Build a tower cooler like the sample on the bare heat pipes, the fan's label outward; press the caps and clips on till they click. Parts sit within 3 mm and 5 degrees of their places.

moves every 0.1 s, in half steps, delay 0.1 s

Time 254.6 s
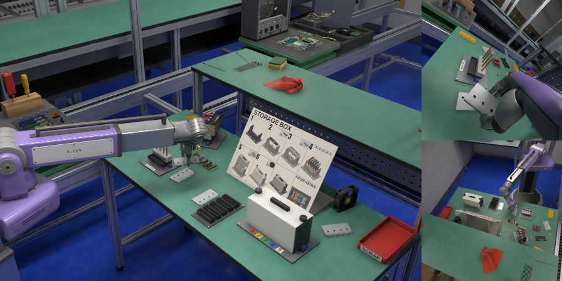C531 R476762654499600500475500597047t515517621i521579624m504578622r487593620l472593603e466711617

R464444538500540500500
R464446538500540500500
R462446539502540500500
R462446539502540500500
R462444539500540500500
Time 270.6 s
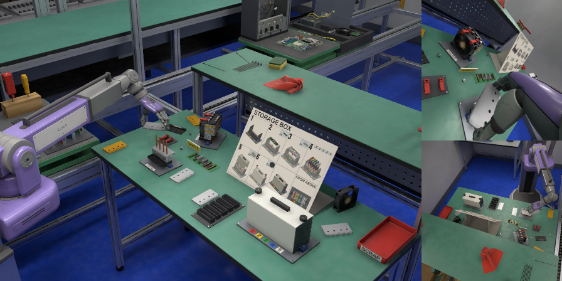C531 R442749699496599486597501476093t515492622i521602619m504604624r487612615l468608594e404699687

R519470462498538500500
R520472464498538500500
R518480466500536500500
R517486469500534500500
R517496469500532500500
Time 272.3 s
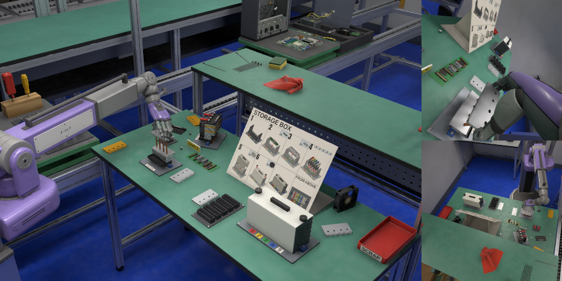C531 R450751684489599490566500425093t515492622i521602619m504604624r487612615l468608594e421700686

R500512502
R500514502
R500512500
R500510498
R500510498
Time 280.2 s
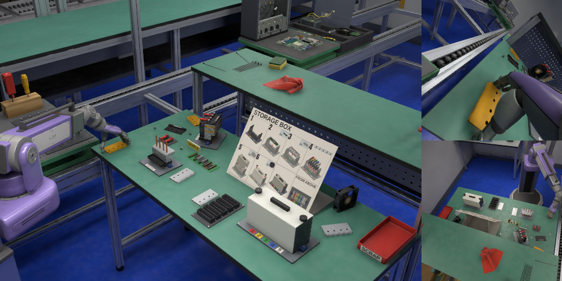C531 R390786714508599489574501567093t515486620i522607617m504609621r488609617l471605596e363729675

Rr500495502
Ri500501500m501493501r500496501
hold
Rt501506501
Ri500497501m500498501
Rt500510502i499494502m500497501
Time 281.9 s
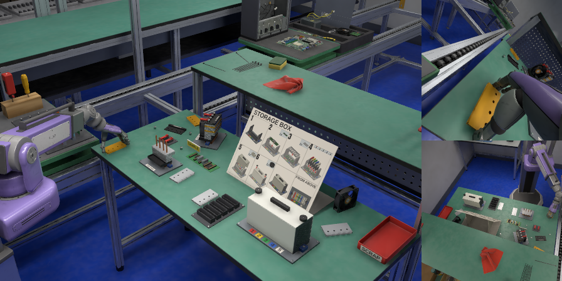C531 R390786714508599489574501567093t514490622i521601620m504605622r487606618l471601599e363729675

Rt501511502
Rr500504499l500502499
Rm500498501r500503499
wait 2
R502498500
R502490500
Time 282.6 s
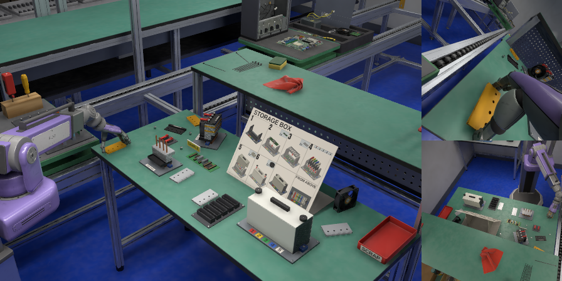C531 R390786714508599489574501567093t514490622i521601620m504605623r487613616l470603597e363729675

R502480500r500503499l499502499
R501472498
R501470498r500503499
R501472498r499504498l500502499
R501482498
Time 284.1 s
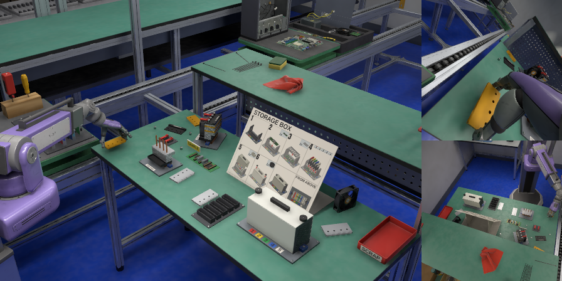C531 R391779714508599489575501566093t515490622i521601620m504603623r486619613l470606595e363723674

R553454474500538500500
R557450471500542498500
R557448471500542498500
R559450471500542498500
R559450471500542500500
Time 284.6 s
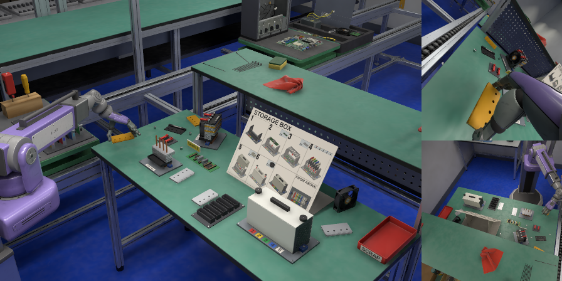C531 R403768708504599487592501538093t515491622i521601620m504603623r486619613l470606595e370714676

R559450471498542500500
R557450471498540500500
R557450471498542499500
R557450471500542498500
R557450471500542498500
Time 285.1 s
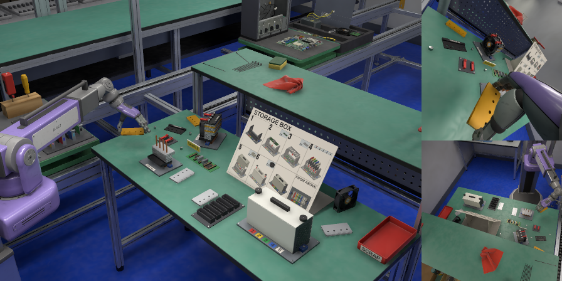C531 R419755700499599486600501499093t515491622i521601620m504603623r486619613l470606595e384702680

R557450471498542500500
R557450471498540500500
R557450471500540500500
R557450471500540498500
R557454471498540499500
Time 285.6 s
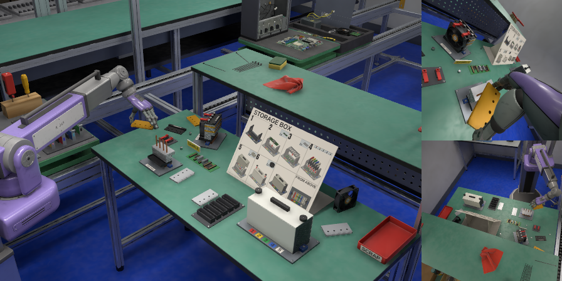C531 R431744694494599487594501467093t515491622i521601620m504603623r486619613l470606595e396694683

R553462472498540500500
R551474473500538500500
R547490474500534500500
R542506477498530500500
R534528481498526500500
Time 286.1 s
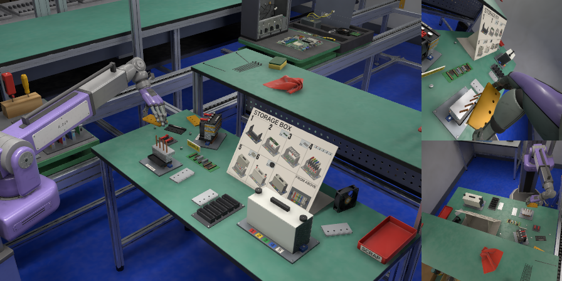C531 R445736686490599490576501435093t515491622i521601620m504603623r486619613l470606595e415688685

R527546485500520500500
R518554489500512498500
R511552493500506498500
R503542497
R501532498
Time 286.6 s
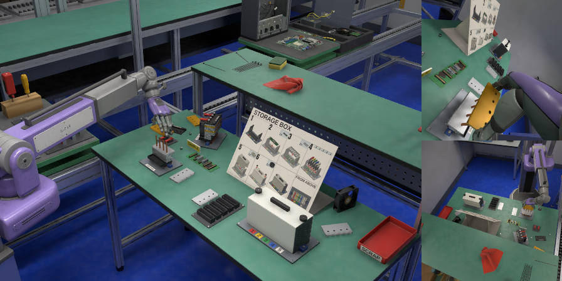C531 R450747684489599490567500426093t515491622i521601620m504603623r486619613l470606595e421697686

R500518498
hold
hold
hold
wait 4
R500504498500502502500
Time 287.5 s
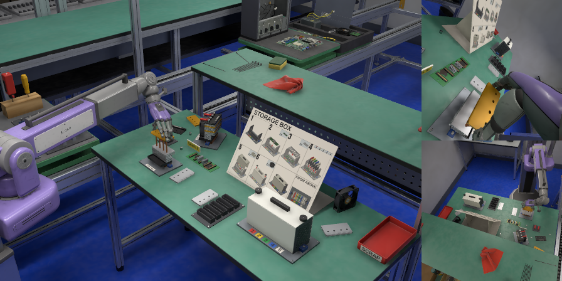C531 R450751684489599490567500426093t515491622i521601620m504603623r486619613l470606595e421701686

R500510500502502501500
R500514500
R500512500
R500510498
R500508498
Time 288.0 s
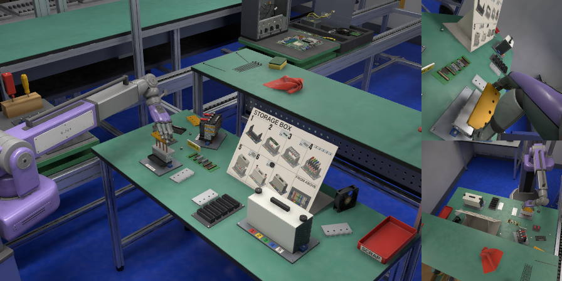C531 R450754684488599491566501425093t515491622i521601620m504603623r486619613l470606595e421703686

hold
hold
hold
R500508498
R500518498
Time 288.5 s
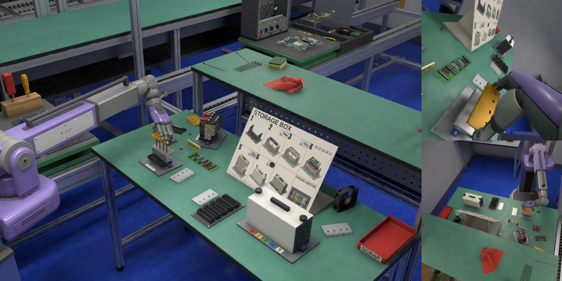C531 R450756684488599491566501425093t515491622i521602620m504603623r486619613l470606595e421704686

R500532498
R500540498
R500540498
R500534498
R500524498
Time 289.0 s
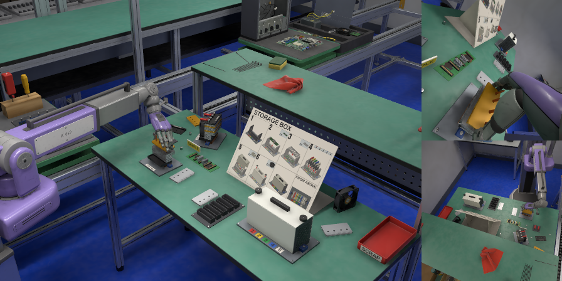C531 R450764684488599491566501425093t515491622i521602620m504603623r486619613l470606595e421711686

R500516498
R500508498
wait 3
Rt500505501i500497501
Rt500499500i500501500
Rm500501500
Rt500499499m500501499r500501499l500501499
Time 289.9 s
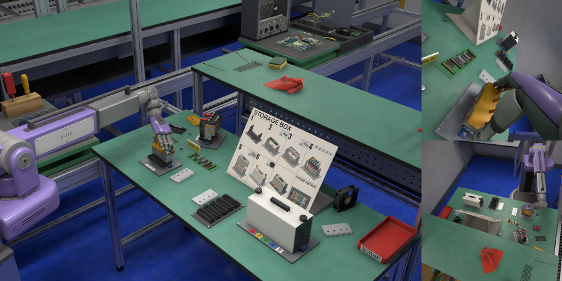C531 R450768684488599491566501425093t515489621i522603619m504604623r486619613l470606595e421714686

Rt500499499i500501500m500502499r500502499l500502499
Rm500502499r500502498l500502498
Rt500499499
hold
R500496498t500501501
R498494499t500501501
R500480498i500502499m500501499r500498501l500499501
R500456498t500499499i500503498m500502499r501495503l501498501
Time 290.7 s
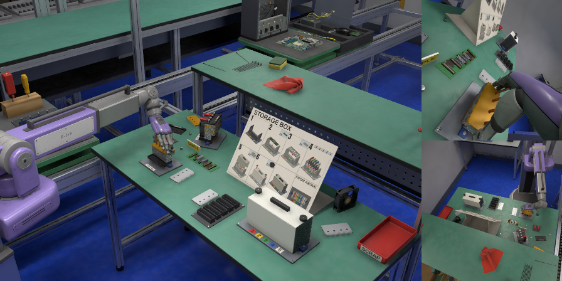C531 R450766684488599491566501425093t515489621i522604619m504606622r486621612l470608594e421713686

R504432493500498500500t500498499r501493504l501498502
R507412488500492500500r501492504l501498501
R516410475500484500500m500501500r501493503
R526420463500474500500t500499500l501499501
R535446450500466500500r500497501
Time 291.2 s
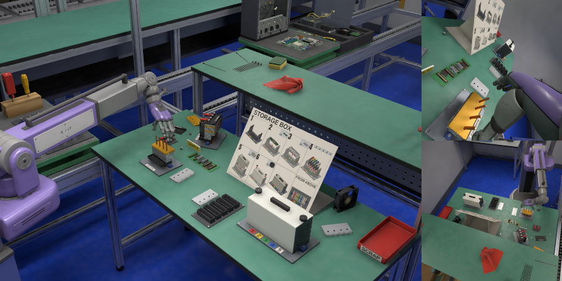C531 R452749681489599491572501430093t515487620i522607618m504608621r487611617l471605596e421700683

R538474445500462500500
R538502445500462498500r500499500
R540522445500460498500
R541532442500460498500
R540536440502460500500
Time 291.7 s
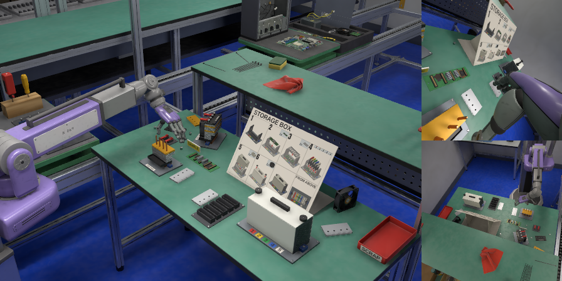C531 R462747668493599487591501458093t515487620i522607618m504608621r487609617l472605596e423696665

R540536440502460500500
R540538440500458500500
R541538442500458498500
R541538442501460498500
R540538440502460500500
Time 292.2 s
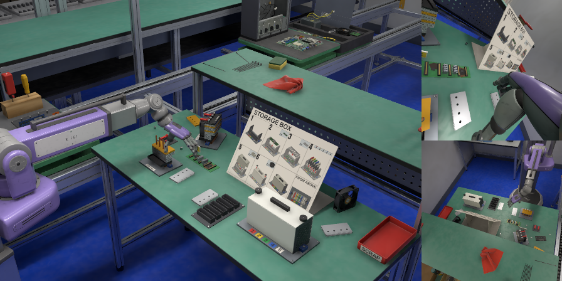C531 R473757652498599485600501497093t515487620i522607618m504609621r487609617l472605596e427705640

R540536440502460500500
R540538440502460500500
R541536442501460498500
R541538442500460498500
R541536442500460500500
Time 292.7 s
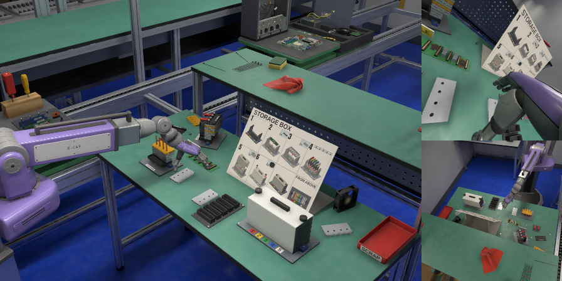C531 R484767637504599486595501532093t515487620i522607618m504609621r487609617l472605596e435713619

R539538443500458500500
R539536443502460500500
R536532447500464500500
R531528453500468498500
R524522465500474498500
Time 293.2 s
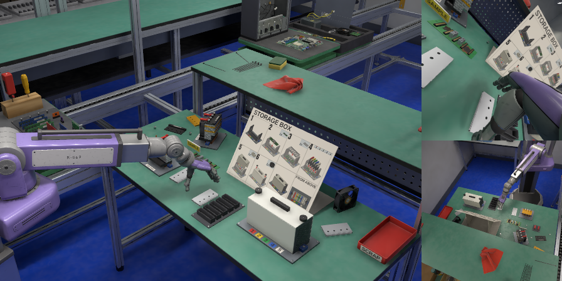C531 R493776624508599488579501561093t515487620i522607618m504609621r487609617l472605596e446721601

R516514475500482500500
R509506485500490500500
R502502493
hold
hold
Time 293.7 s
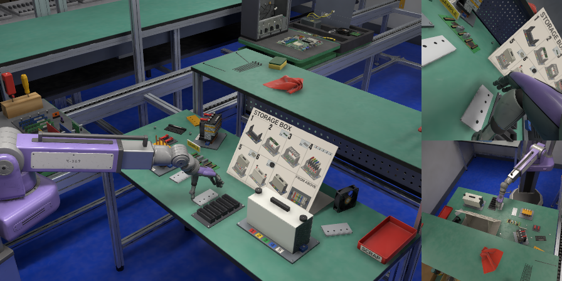C531 R496778620509599489574501568093t515487620i522607618m504608621r487609617l472605596e450723597

hold
hold
R498500500
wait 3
R500514502
R501528504
R501534504500498502500
R500530502
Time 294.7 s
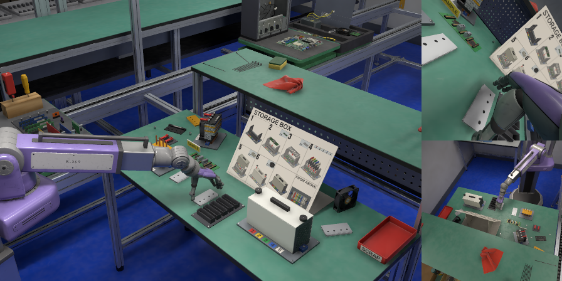C531 R496782621509599489574501568093t515487620i522607618m504608621r487609617l472605596e450726597

R500524500
R500518500
R498510499
hold
hold
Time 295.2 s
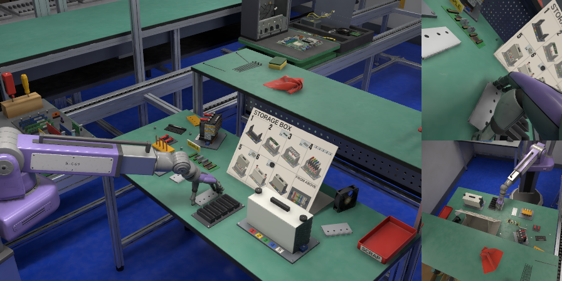C531 R496786621508599489573501568093t515487620i522607618m503609621r487609617l472605596e451729597

R500504500m501500500
hold
Rt500503502i500494503m501496502r500499501l500495503
Rt500505502m500494502r500497502
hold
Rt500506501i499500500r500495501
Rm501494501
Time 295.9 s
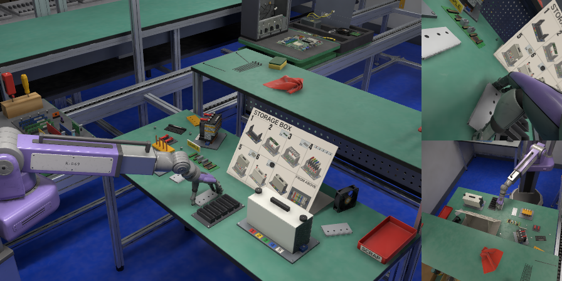C531 R496786621508599489573501568093t515487621i522602619m503608622r487606619l472600599e451729598

Rt500502500i500499500m501498500
Rt501506501i500497501m501497501
Rt500511502i500494502m501495501
Rt500514503i500493502r500497500l500497502
hold
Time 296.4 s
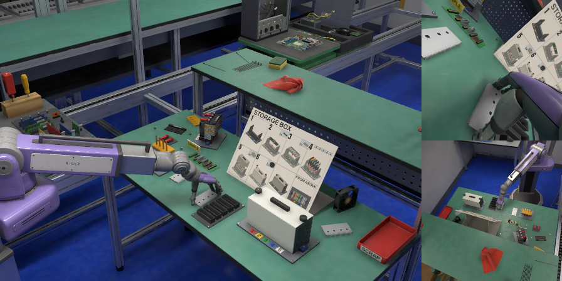C531 R496786621508599489573501568093t515489621i521601620m504607622r487602619l472600599e451729597

Rt500514502m500495501r500497500
hold
Rt501514502
Rr500497501
hold
Rr500499501l500503498
Rt500510502r499506498l500502499
hold
Rr499506498l499502499
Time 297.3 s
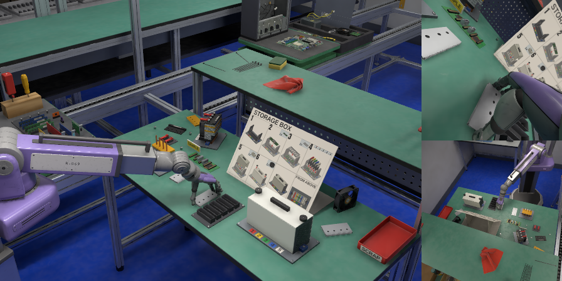C531 R496786621508599489573502568093t515489622i521601620m504606622r487601619l472599600e451729598

Rr500506498
Rr500506498
Rr500505498l499502499
hold
hold
